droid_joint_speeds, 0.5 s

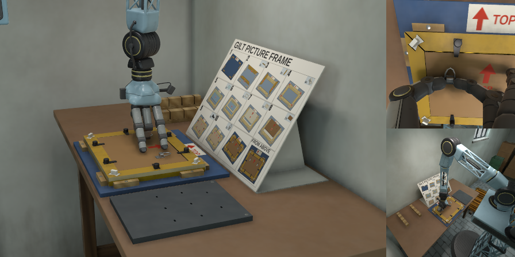R joints -4 64 4 119 63 -3 39, 543 70 32, -2 1 -100, -10 -99 -1, 14, tips 0 -22 158, 30 121 159, 0 16 160, -30 117 163. Torso joints 820. Base. Camera 26 -1308 538, 42 85 -31, 90 -45 0

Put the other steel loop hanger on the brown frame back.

[-0.04, -0.05, -0.04, 0.03, 0.02, 0.04, 0.01, 0.79, 0.000, -0.015, 0.000, 0.000, 0.003, -0.003, 0.000, 0.021, -0.001, 0.000, 0.003, -0.003, 0.000, 0.000, 0.000, 0.000]
